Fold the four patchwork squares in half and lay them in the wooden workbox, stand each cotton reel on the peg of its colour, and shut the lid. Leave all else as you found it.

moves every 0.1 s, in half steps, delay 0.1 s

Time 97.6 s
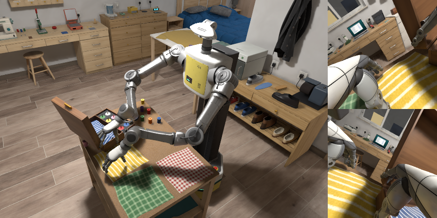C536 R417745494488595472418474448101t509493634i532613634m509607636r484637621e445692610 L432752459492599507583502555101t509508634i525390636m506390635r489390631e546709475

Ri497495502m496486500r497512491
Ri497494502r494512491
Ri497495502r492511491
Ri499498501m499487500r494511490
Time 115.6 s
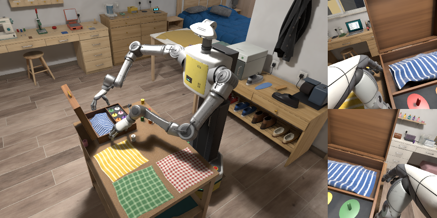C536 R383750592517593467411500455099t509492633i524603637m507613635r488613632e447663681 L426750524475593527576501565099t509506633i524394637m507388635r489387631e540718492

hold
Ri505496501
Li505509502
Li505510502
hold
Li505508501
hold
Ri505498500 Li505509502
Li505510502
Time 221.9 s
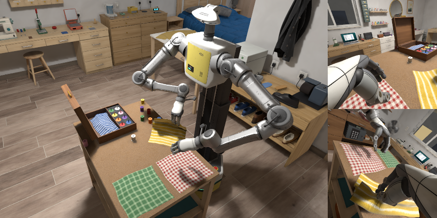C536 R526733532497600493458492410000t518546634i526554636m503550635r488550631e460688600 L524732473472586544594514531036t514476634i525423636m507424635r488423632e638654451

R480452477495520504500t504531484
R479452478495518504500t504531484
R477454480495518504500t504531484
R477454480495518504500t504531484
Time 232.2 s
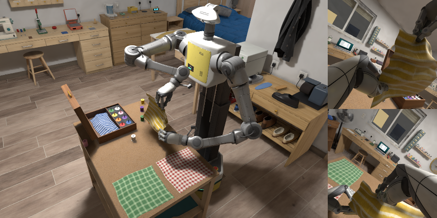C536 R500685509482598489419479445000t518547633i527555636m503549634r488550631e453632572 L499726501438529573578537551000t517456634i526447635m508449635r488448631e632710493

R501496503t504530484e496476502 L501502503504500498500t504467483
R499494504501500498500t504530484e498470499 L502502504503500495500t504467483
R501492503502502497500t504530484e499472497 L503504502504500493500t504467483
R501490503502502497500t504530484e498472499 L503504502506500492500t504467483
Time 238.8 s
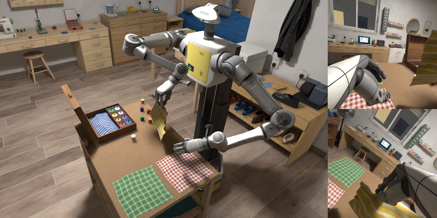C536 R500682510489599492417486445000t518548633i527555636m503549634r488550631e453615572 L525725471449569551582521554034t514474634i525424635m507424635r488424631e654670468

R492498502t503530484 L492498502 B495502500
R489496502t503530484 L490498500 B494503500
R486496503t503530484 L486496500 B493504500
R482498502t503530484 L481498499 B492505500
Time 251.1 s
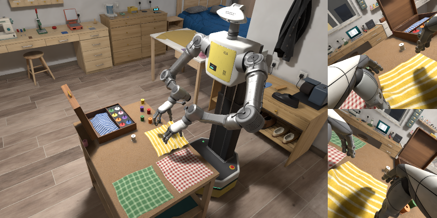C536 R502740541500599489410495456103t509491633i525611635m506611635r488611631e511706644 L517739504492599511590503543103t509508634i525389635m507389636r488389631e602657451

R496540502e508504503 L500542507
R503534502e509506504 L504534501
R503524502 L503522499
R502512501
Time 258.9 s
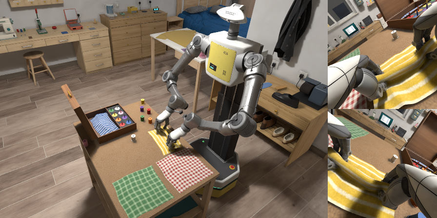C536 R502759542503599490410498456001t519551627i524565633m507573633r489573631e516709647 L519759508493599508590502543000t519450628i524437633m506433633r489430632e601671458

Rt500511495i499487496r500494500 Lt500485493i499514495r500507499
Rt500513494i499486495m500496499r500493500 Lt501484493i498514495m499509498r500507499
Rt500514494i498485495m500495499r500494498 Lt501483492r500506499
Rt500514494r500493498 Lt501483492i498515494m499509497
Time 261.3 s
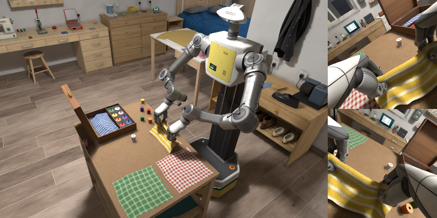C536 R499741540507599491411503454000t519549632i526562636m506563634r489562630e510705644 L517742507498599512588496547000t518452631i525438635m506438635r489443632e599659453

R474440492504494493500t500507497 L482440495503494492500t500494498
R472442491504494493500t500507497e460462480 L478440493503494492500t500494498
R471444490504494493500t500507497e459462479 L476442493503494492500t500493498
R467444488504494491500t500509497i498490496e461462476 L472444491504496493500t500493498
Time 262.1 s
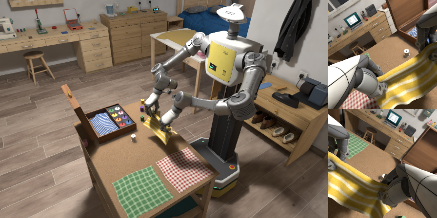C536 R486718535519598499416516448000t518549632i526561635m507562634r489562630e494690636 L507719503508598518583483553000t518452632i525438635m507438635r489443631e590638452

R467466488504498493500t500510496i497489496m500497499 L472468488504496493500t500493497
R475474490503498495500t500509497i497490496 L480476491503498495500t500493498
R483482493501498498500t500507498i498491497 L486482493t500493498
R492490497t500509497i498490496 L494488498t500493497
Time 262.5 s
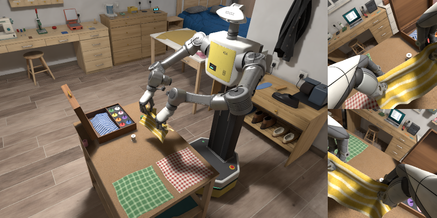C536 R480712532524597502418521446000t519549632i525562636m507562634r489562630e490684632 L501713500512597521581478554000t518452632i525438635m507439635r489444631e586632453

Rt500507497m500498499 L500496500t500493497i498509497
R502498501500500500500t500507497 Lt500493497
Rt500507497 Lt500492497
Rt500507497 Lt500492497
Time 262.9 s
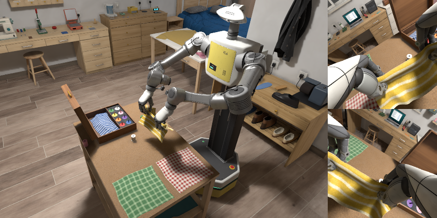C536 R479711532524597502419521446000t519549632i525562636m507562634r489562630e489683631 L500712500512597521581479554000t518453632i525439635m507439635r489444631e586631453

Rt500507497 Lt500492497
Rt500508497 Lt500492497
Rt500508497 Lt500492497
Rt500508497 Lt500492497
Rt500508497 Lt500492497 B501497500
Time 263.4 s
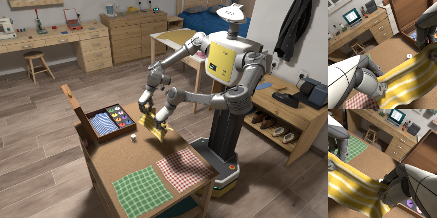C536 R479711532524597502419521446000t519549632i525562636m507562634r489562630e489683631 L500712500512597521581479554000t518453632i525439635m507439635r489444631e586631453

Rt500508497 Lt500492497 B505489500
Rt500508497 Lt500492497 B509478500
Rt500508497 Lt500492497 B514468501
Rt500510496i498489496m500497499 Lt500492497 B517459501
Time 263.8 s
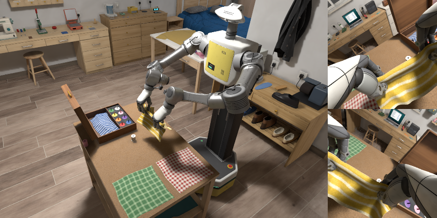C536 R474711535523597503419521446000t519549632i525562636m507562634r489562630e485683633 L496712503511597521581479554000t518453632i525439635m507439635r489444631e582632456

Rt500512495i498487495 Lt500492497 B521451500
Rt500507497i498490496m500498499 Lt500492497 B523445500
Rt500507498i498490497 Lt500492497 B526441501
Rt500507498 Lt500492497 B527438501
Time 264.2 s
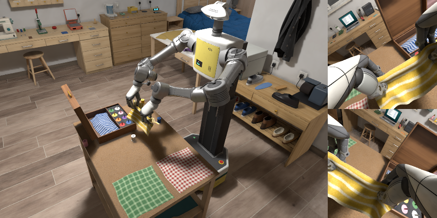C536 R454711548524597502419521446000t519549632i525562636m507562634r489562630e467683645 L476712516512597521581479554000t518453632i525439635m507439635r489444631e564632468

Rt500508497 Lt500492497 B527436501
Rt500508497i498489496m499497499 Lt500492497 B527436500
Rt500508497 Lt500492497 B526438500
Rt500508497 Lt500492497 B524443500
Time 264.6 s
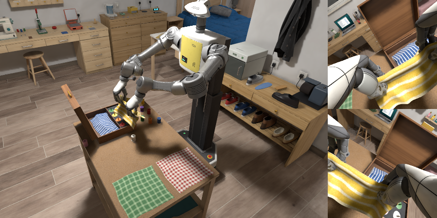C536 R433712561524597502419521446000t518549632i525562636m507562635r489562630e443683660 L455712530512597521581479554000t518453632i525439635m507439635r489444631e541632483

Rt500508497 Lt500492497 B521449501
R506496499t500508497 Lt500492497 B519456501
Rt500508497 Lt500492497 B515465501
Rt500508497 Lt500492497 B511475500
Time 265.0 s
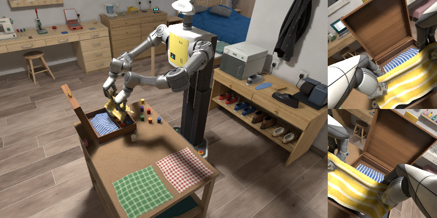C536 R411711576524597502419521445000t518549632i525562636m506561635r489562630e423683673 L433712544512597521581479555000t518453632i525439635m507439635r489444631e521631496

Rt500508497 Lt500490496i499510496 B507485500
Rt500508497 Lt501487494i498512495m499506497
Rt500508497 Lt501483493i498514495m499507497
Rt500508497 Lt501487495i498511495m500506497
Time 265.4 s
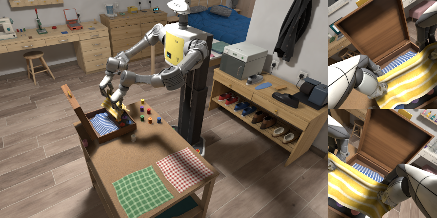C536 R406711579524597502419521445000t518549632i525562636m506561635r489562630e416683677 L428712547512597521581479555000t518452632i525439635m506439635r489444631e514631500

Rt500508497 Lt500492497i499509497m500504498
Rt500508497 Lt500492497i498509497r500501500
Rt500508497 Lt500492497
Rt500508497 Lt500492497
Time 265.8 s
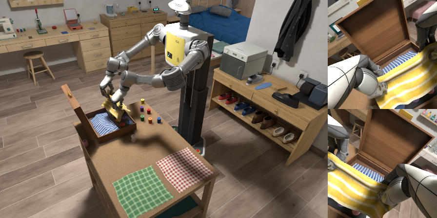C536 R407711578524597503419521445000t518549632i525562636m506561635r489562630e416683677 L429712546511597521581479555000t518452632i525439636m506439635r489444631e514631500

Rt500508497 Lt500492497
Rt500508497 Lt500492497
Rt500508497 Lt500492497
Rt500508497 Lt500492497
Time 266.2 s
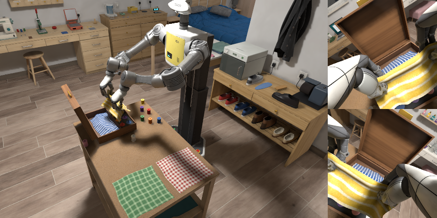C536 R407711579524597502419521445000t518549632i525562636m506561635r489562630e416683677 L428712547512597521581479555000t518453632i525439636m506439635r489444631e514631500

Rt500508497 L502498501t500492497
R502496501t500508497e496504495 Lt500492497e497504501
Rt500508497e495508494 L502496501t500492497e497506501
Rt500508497e493512493 Lt500492497e500508500
Rt500508497e491514492 Lt500492497e500508500
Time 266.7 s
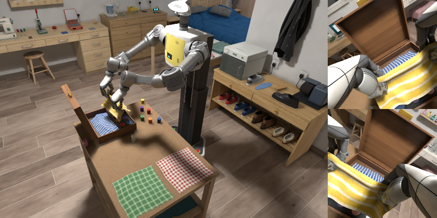C536 R407711578524597502419521445000t518549632i525562636m506561635r489562630e416684677 L428712547512597521581479555000t518453632i525439636m506439635r489444631e514632500

Rt500508497e490518490 Lt500492497e500512500
Rt500508497e491520489 Lt500492497e500514500
Rt500508497e489520488 Lt500492497e500514500
Rt500508497e489522488 Lt500492497e500514500
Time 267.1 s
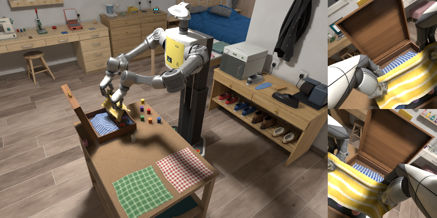C536 R407711579524597502419521445000t518549632i525562636m506561635r489562630e414688676 L428712547511597521581479555000t518453632i525439636m506439635r489444631e515634500

Rt500508497e489522488 Lt500492497e502516501
Rt500508497e489520488 Lt500492497e502514501
Rt500508497e489520488 Lt500492497e502514501
Rt500508497e491518489 L502498501t500492497e501514503
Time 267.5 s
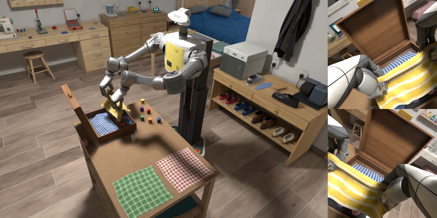C536 R407711579524597502419521445000t518549632i525562636m506561635r489562630e412692674 L428712547511597521581479555000t518453632i525439636m506439635r489444631e516637500

R502498501t500508497e492514490 Lt500492497e499514502
Rt500508497e496512492 Lt500492497e499510502
Rt500508497 Lt500492497
Rt500508497e498504496 L502500501t500492497e499506502
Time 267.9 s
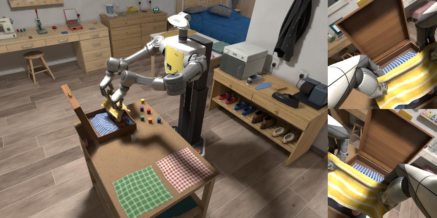C536 R407711578524597502419521445000t518549632i525562636m506561635r489562630e410696672 L428712547511597521581479555000t518453632i525439636m506439635r489444631e516639500

Rt500508497 Lt500492497
Rt500508497 Lt500492497
Rt500508497 Lt500492497
Rt500508497 Lt500492497
Rt500508497 Lt500492497
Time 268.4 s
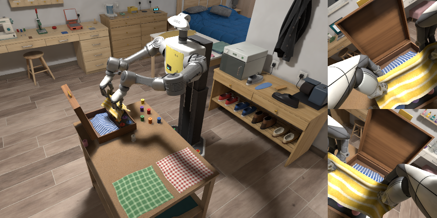C536 R407711578524597502419521445000t518549632i525562636m506561635r489562630e410696671 L428712547511597521581479555000t518453632i525439636m506439635r489444631e517640500

Rt500508497 Lt500492497
Rt500508497 Lt500492497
R499502502t500508497 L500500500t500492497
R494506501501500498500t500508497e495490504 L496502499501500498500t500492497
R488510499502500497500t500508497e488480507 L488508499502500497500t500492497
R482514498502500497500t500510496i498488496e488478507 L482514498502500497500t500492497
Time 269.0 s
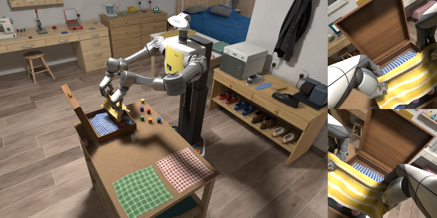C536 R406712578524597503419522445000t518549632i525562636m506561635r489562630e410695672 L428712546512597521581478555000t518453632i525439636m506439635r489444631e516640500

R477522494503500495500t501513494i498486495m500496498e494488498 L478520497503500495500t500492497
R476526493505500493500t501517493i497484494m500495498r500499500 L473524494505502493500t500492497
R474532492506502492500t501516493i497485494 L472528491506502492500t500492497
R476534489506502492500t501513495i498487495m500497499 L475532490506500492500t500490496i499510496m500505498
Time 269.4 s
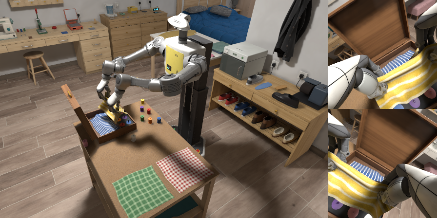C536 R401717577529596506420527446000t518549632i525561636m506560634r489562630e408693672 L422717545517596524580472553000t518453632i525439636m506439635r489444631e512642502

R479536488506500492500t500510496i498488495m500498499 L478534490506500492500t501487494i498512495m500506497
R482536488506500492500t501514494i498486494m500497498 L481536489506500492500t501488495
R484538489506500492500t500511496i498488496m500498499 L482536488506500492500t500492497i498509497m500504498
R484538489506500492500t500510496 L485538487504500491500t500492497
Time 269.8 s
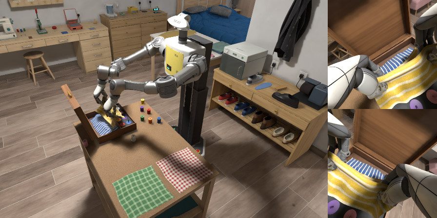C536 R397725575535593511422536448000t519549632i525562636m506560634r489561630e409693669 L418725543524593529578464551000t518452632i525439635m506439635r489444631e507647505

R482536488506500492500t500509496i498489496 L484538489506500492500t500492497
R479534488506500492500t501511495i498488495m500497499 L480536486506500492500t500492497
R479534485506500492500t501514494i497486495m500496499 L479534485506500492500t500492497
R477534484506500492500t501517492i497484494m500495498 L477534484506500492500t500492497
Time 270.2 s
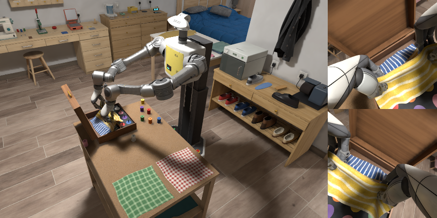C536 R392733572542590515425543450000t518549632i526561636m506560634r489561630e410694664 L413733540530590532575457549000t518453632i524439636m506439635r489444631e502652508

R477532484505500493500t502520491i496482493r500499500 L475532483505498493500t500492497e464522531
R475530483502500497500t502524488i496481491m500494497 L475530483502498494500t500490496i499510496m500505498e465520534
R474528482501502498500t503527486i495479490m500493496r500498500 L475526483t500490496e466528532
R472528484503502499500t503526486e514500454 L474528482501500498500t501487495i498512495m500506497e470534533
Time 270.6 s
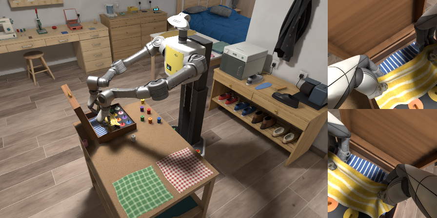C536 R387740568546587518428549451000t519549632i526561636m506559634r489561630e412693657 L408740537535587536572451548000t518453632i525439636m507439635r489444631e495657514

R475524483503500499500t503526486i494480491r500498500 L474524482t501488495
R478518483t503525487i491482492r500498499 L477520484500500500500t500492497i498509497m499504498
R482514488t502525487 L482514488t500492497
R487510494t502524487i496479490r500498500 L488510492t500492497
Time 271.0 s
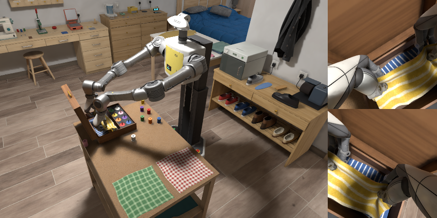C536 R382745565548586519428551452000t519551632i525561636m506559634r489559630e414692649 L403745533536586537572450548000t518453632i525439636m507439635r489444631e490662520

R492506497t502524487i499477490m500494497r500499500 L495506494t500490496i499510496m500505498
Rt502524487 Lt501487495i498512495
Rt502524487r500499500 Lt501483493i498514494m500506497
Rt502522489i498478491 Lt501484494i498513495
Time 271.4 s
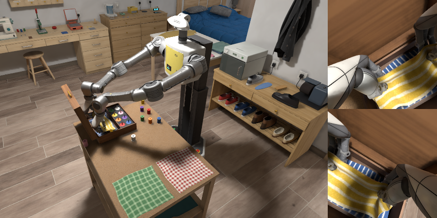C536 R380747563547586519428550452000t519551632i523563637m506557633r489557629e415691646 L401747532536586536572450548000t518453632i525439636m506440635r489444631e488664522

Rt501514493i498483493m501498499r500501501 Lt500492497i499509497m500504498
R502498501t500507497i500487495m501500500 Lt500492497
Rt500507497 Lt500490496i498511496m500505498r500501500
Rt500507497 Lt500491497i498510496
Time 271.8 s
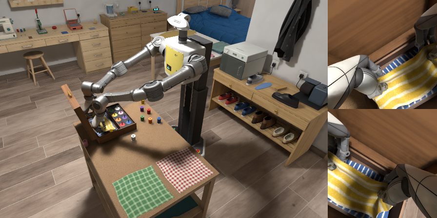C536 R379747563547586519428550452000t519551632i525563637m506558633r489557630e415691647 L401747532536586536572450548000t518453632i525439636m506439635r489444631e488664522

Rt500507497 Lt500491497
Rt500508497 Lt500491497
Rt500505498i498490496m500501500r500501500 Lt500494498i498508497m500503498r500498500
Rt498494501i499498498m500506502r500507501 Lt499504500i499500499m500497499r500492501
Rt497483502i499506499m500511502r500510501 Lt497514502i500493500m500492500r500486500
Rt497480503i499508500m500511502r500510500 Lt497516502i500491500m500491500r500490499
Rt497485502r500508500 Lt498513501i500491500r500491500
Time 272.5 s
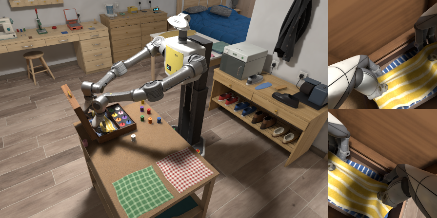C536 R379747563547586519428550452002t518545633i525562635m506564635r489564631e415691646 L401747532536586536572450548004t517457633i524438635m507436635r489437632e488664522

Rt499493501i500504500m500507501r500504500 Li500496500m500493501
Rt500498500 Lt500502500m500494501
Rm501506501 Lm500494501
Rm501505500 Lm500495500
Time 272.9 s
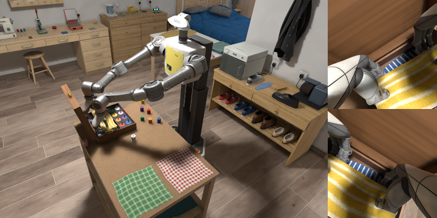C536 R380747564547586519428550452023t515530634i525571636m506569635r489571631e415691647 L401747532535586536572450548023t515470634i525429635m507432635r488429632e488664522

hold
Rm500503500
Lm500497501
hold
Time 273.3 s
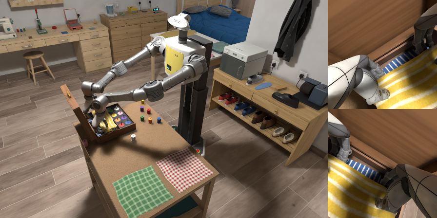C536 R380747563547586519428550452025t515530634i525571635m507573635r489571631e415691647 L401747532535586536572451548025t515470634i525429636m507428635r488429632e488664522

Rm500501500 Lm500499501
R502494501m500500501 L500496500
R498490499497500501500m500499500 L498490499499500502500
R497482498495500504500m500498500 L497482498498500503500m500501500
R495476497495500507500 L496476495495502507500
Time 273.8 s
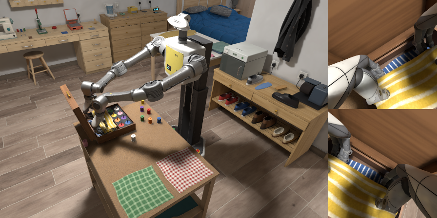C536 R379746563547587518428549452025t515530634i525571635m507573636r489571631e414691647 L400746531535587536572451548025t515470634i525429636m507427636r488429632e488664522

R495472494493500510500m500498500 L493472495493502510500m500502499
R495468494492500512500 L493468495491500513500
R495468497491500513500 L495468494491500513500
R497468498490500515500 L498468496493500514500
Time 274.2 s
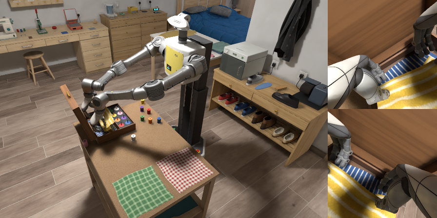C536 R377742562542590515425543450024t515530634i525571635m507571635r489571631e413690649 L398742530531590532575456549025t515470634i525429636m507428635r488429632e490660519

R500470500490500515500 L500470500491500516500e514480483
R503470502491500513500 L505470503490500515500
R507470505491500513500 L508470503490500515500
R508470506490500515500 L508472506491500513500
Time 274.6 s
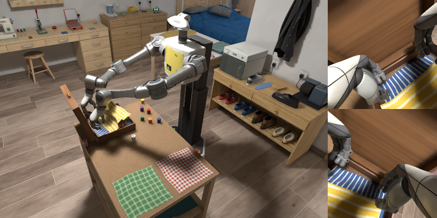C536 R376735561531595508421530447024t515530634i525571635m507570635r489571631e412691654 L397735529520595525580470552025t515470634i525429636m507429635r488429632e494655515

R508472506490500515500 L510472507491500513500
R510474507491500513500 L510474507491500513500
R512476508491500513500 L510476507491500516500
R512476508491500513500 L513478506491500516500
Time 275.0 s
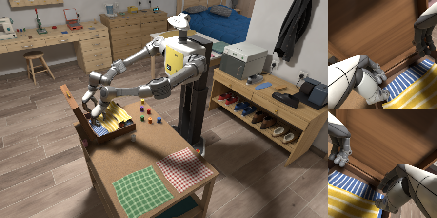C536 R377730562521598501418518446024t515530634i525571635m507570635r489571631e411693660 L398730530510598518582482554025t515470634i525429636m507429635r488429632e499652510

R512480508491500513500 L513480509491500513500
R514482507491500513500 L515480510491500513500e512498489
R515484510491500513500e500508522 L515482510491500513500e514498490
R515486510492500512500 L514484507494500513500e512502489
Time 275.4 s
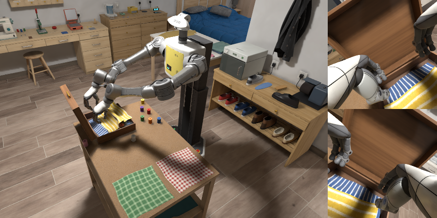C536 R379726563511599495417506445024t515530634i525571635m507570635r489571631e411696665 L400726531499599511583494555025t515470634i525429636m507429635r488429632e504652507

R512486508493500507500 L512490508496500509500
R509492504495500507500 L510494507497500505500
R505494503 L505494503498500503500
R503498502499500502500
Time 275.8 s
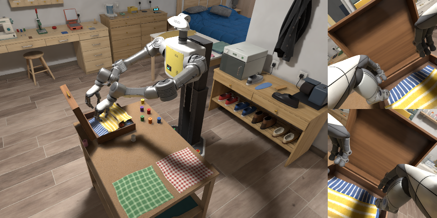C536 R381723564504599490417497445024t515530634i525571635m507570635r489571631e411698669 L402723532492599507583503555025t515470634i525429636m507429635r488429632e506652505

hold
hold
R503498502500498500500m500499500 L505498503i500501500r500501500
R510498507500496500500t501504500i500496500m500496500r500497500 L510498510499504502500t501496500i500504500m500503500r500505500
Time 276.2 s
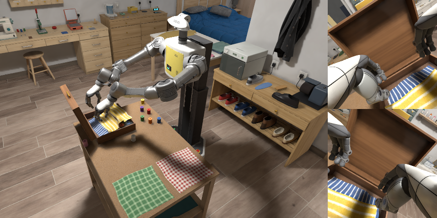C536 R381723564503599489417496445024t515530634i525571635m507570635r489571631e411698670 L402723532491599507583503555025t515470634i525429636m507429635r488429632e507652505

R521498512499494502500t501505500i500495500m500495500r500495500 L520498516497508501500t501495500i500505500m500504500r500506500
R532498520499490504500i500495500m500495500 L532498527496510502500i500505500m500504500r500506500
R542498524499484504500t501504500i500495500m500494500r500495500 L544498535496514502500t501496500i500506500m500504500r500506500
R552498531501480506500t501504500i500495500r500495500 L555500543496518502500t501496500i500505500m500504500e523500484
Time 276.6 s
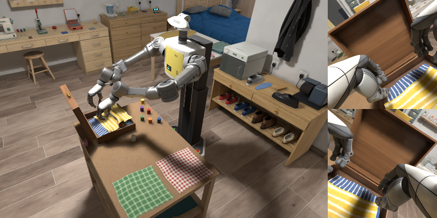C536 R383723566502599489418495442016t516534634i525567635m507566636r489567631e411699673 L404723535491599506585504552017t516466634i525433636m507432635r488434632e509652503

R560498536501478506500i500495500 L561500549493522503500m500504500e525498485
R566500538500478507500t500501500i500499500 L564500551493522503500m500502500e525502485
R566502538498476506500t500507498i499496499m500497499 L566502552494524501500t501493498i499505498m500502499e526508486
R567506541499476504500t500501500i500499500m500499500 L567506551496524502500t500499500i500501500m500501500e526510486
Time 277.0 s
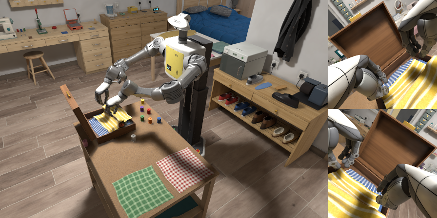C536 R396723573498599489429491430007t517538634i525561636m507561636r489562631e412701682 L417723545489599502592509538008t517462634i525439636m507437635r489439632e515652500

R567506541500476507500t500501500i500499500m500499500 L565508550495524504500t500498500i500501500
R569512540500476507500t500506498i500496498m500498499 L567514548495524504500t500491497i500505498m500502499
R568512539499476504500t500500501i500501500m500501500e510506546 L565512547496524502500t500501500i500499500m500501500
R565518540501478503500e511506544 L565518547494522501500t499503501
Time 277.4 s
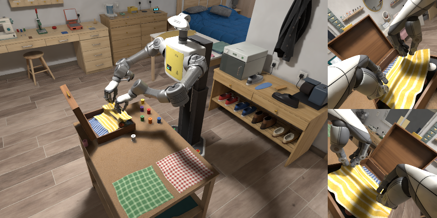C536 R410725581495599487443487419001t517542633i525559635m507559635r489562631e414704692 L431725555486599500597513521001t517457633i524442635m507438635r489439632e521655497

R563524536501480503500e514510539 L564524549496520499500m500500501
R557534534501484503500 L559534545498516499500
R550542529502486501500 L552542538498514499500
R534548521 L535550527e506542502
